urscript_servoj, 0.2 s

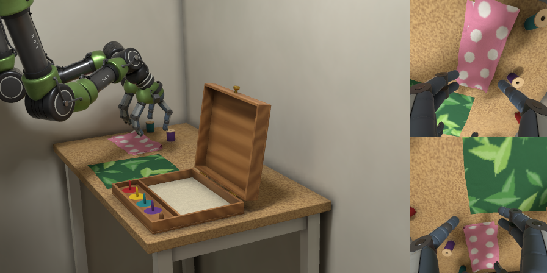R joints -33 12 93 -23 -71 -144, 535 29 102, 1 1 -100, -100 2 -1, 69, tips 0 -44 146, 12 42 147, -12 43 146. L joints -8 3 104 -13 -69 -161, 546 180 103, 0 1 -100, 98 18 0, 69, tips 0 44 146, 12 -42 146, -12 -42 146. Torso joints 693. Base. Camera -207 -1910 674, 41 87 -28, 90 -44 -4
servoj([-0.5813, 0.2085, 1.6154, -0.3963, -1.2333, -2.5192]) # right
rq_move(115) # right
set_thumb([0.000, -0.044, 0.146]) # right
set_index([0.012, 0.042, 0.147]) # right
set_middle([-0.012, 0.043, 0.146]) # right
servoj([-0.1388, 0.0579, 1.8103, -0.2265, -1.2010, -2.8110]) # left
rq_move(116) # left
set_thumb([0.000, 0.044, 0.146]) # left
set_index([0.012, -0.042, 0.146]) # left
set_middle([-0.012, -0.042, 0.146]) # left
set_torso([0.693])
set_base([0.000, 0.000, 0.0000])

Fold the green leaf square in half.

servoj([-0.5111, 0.0481, 1.8145, -0.3608, -1.2511, -2.5862]) # right
rq_move(114) # right
set_index([0.012, 0.043, 0.147]) # right
servoj([-0.2766, -0.0169, 1.8957, -0.2445, -1.2195, -2.7695]) # left
rq_move(114) # left
set_index([0.012, -0.043, 0.146]) # left
set_middle([-0.012, -0.043, 0.146]) # left
set_base([0.000, 0.000, 0.0001])
